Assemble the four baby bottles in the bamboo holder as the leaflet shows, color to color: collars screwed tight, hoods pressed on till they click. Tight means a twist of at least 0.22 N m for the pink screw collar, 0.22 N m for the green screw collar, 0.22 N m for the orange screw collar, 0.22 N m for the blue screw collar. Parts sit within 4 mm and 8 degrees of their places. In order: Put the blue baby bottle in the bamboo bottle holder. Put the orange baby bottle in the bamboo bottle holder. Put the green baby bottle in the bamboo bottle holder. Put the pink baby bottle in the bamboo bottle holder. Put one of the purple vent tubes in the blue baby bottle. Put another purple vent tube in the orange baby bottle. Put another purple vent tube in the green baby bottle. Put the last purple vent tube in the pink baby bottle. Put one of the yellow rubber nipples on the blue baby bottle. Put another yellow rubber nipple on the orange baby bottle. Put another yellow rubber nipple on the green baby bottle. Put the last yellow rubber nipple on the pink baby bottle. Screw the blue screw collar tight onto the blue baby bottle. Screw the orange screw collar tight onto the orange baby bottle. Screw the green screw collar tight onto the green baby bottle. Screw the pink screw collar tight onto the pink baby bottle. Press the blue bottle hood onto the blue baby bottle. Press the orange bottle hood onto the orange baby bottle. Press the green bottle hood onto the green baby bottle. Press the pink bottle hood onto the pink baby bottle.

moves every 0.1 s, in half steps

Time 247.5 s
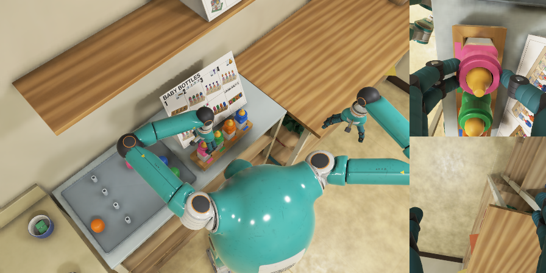C560 R645794425500600500412500548126t500425646i512574647m488574647e683747361 L508830427500600501430499572043t500533645i512473646m488473646e440767392

L497506500500598500500
L497506500499616498500
L498506501499618498500e499506498
L498506501502618499500
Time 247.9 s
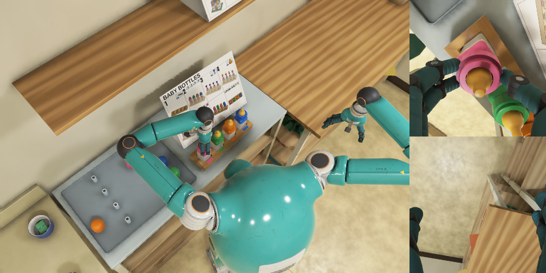C560 R645794425500600500412500548126t500425646i512574647m488574647e683747361 L507830427500600500503500600043t500533645i512473646m488473646e440769392

L498506501502618499500
L498506501500618500500
L498506501500618500500
L500506503502614499500
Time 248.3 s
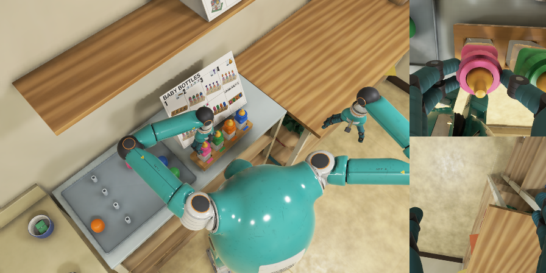C560 R645794425500600500412500548126t500425646i512574647m488574647e683747362 L507830427500600500579500561043t500533645i512473646m488473646e440771393

L500504503500612497500
L498504501500608500500e500504503
L501504502500608500500
L501504502502610499500
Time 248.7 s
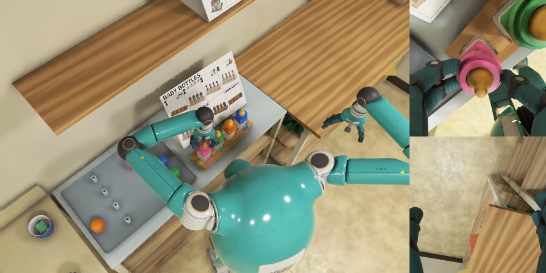C560 R645794425500600500412500548126t500425646i512574647m488574647e683747361 L507830427500600500599500484043t500533645i512473646m488473646e440773393

L501502502500610497500
L500502500499608498500
L500502500502608499500e501502502
L502502499502608499500
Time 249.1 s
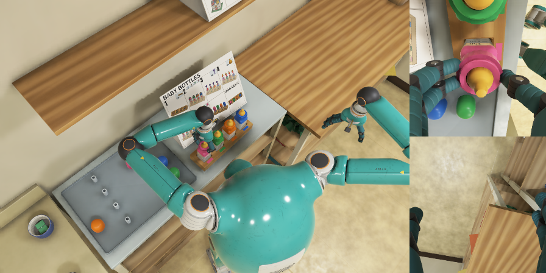C560 R645794425500600500412500548126t500425646i512574647m488574647e683747361 L507830427500600500564500423043t500533645i512473646m488473646e440774393

L502502499502608499500
L502500499500608500500
L500500500500608500500
L500500500499608498500e500502497
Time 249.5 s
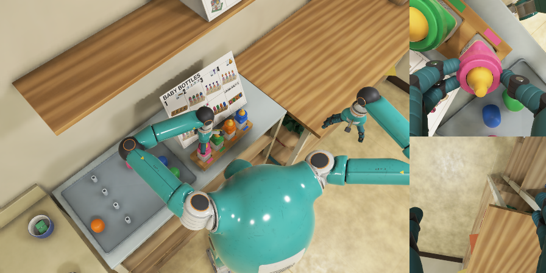C560 R645794425500600500412500548126t500425646i512574647m488574647e683747361 L508830427500600501488500401043t500533645i512473646m488473646e440776394

L500500500500600497500t500480495i500517496m500516496
L500500500502562499500t500493499i500506499m500506499
L500502500500522500500t500501500i500499500m500499500
L500500500t500502500i500498500m500498500
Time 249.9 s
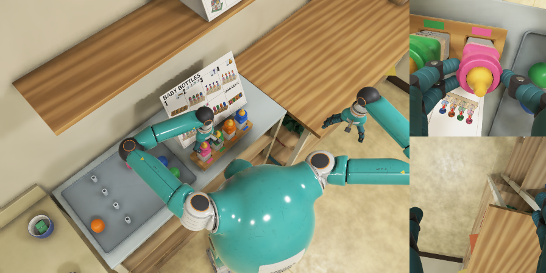C560 R645794425500600500412500548126t500425646i512574647m488574647e683747361 L508830427500600500435500424045t500535645i512472647m488472647e440776393

Lt500503500i500497500m500497500
Lt500504500i500496500m500496500
Lt500504500i500492500m500492500
Lt500502500i500494500
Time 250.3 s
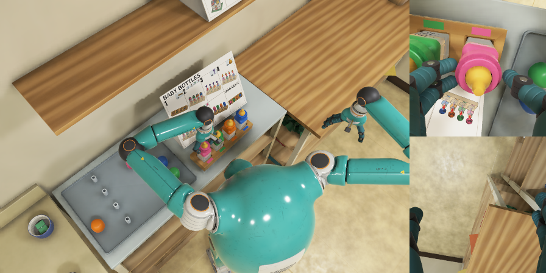C560 R645794425500600500412500548126t500425646i512574647m488574647e683747361 L508830427500600500435500424054t500539645i512467647m488468647e440776393

Lt500499500m500496500
hold
L500500500500498500500
L500500500500484500500
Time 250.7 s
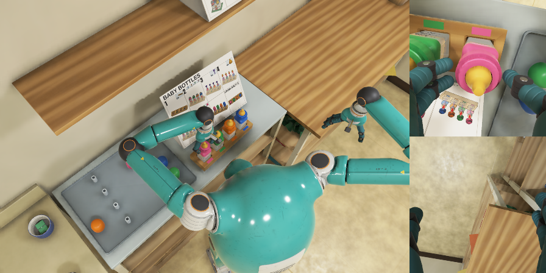C560 R645794425500600500412500548126t500425646i512574647m488574647e683747361 L508830427500600500435500424057t500538645i512464647m488464647e440776393

L500500500500470500500
L500500500500462500500
L500500500498462501500
L500500500498462501500
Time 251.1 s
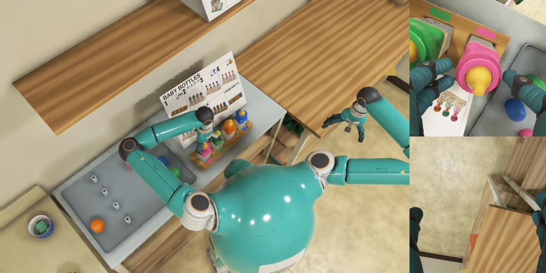C560 R645794425500600500412500548126t500425646i512574647m488574647e683747361 L508830427500600500458500409057t500538645i512464647m488464647e440776393

L500502500500456500500
L500502500500428500500
L498500501498400501500
L498498501498386501500e500488500
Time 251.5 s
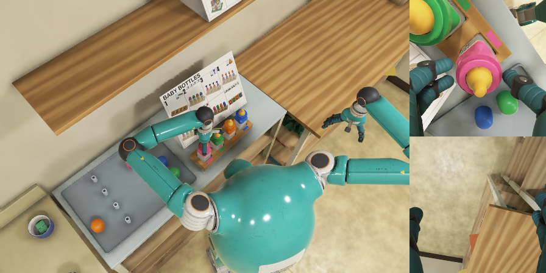C560 R645794425500600500412500548126t500425646i512574647m488574647e683747361 L508830427500600500509500400057t500538645i512464647m488464647e440775393

L500500500498384501500
L499500498498384501500
L499500498500384503500
L499500498500384503500
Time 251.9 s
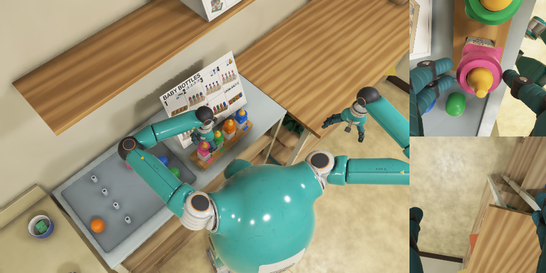C560 R645794425500600500412500548126t500425646i512574647m488574647e683747361 L507830427500600500583500444057t500538645i512464647m488464647e440773393

L500500500498384501500
L500500500500384500500e498488497
L500500500500382500500
L499500498498384501500
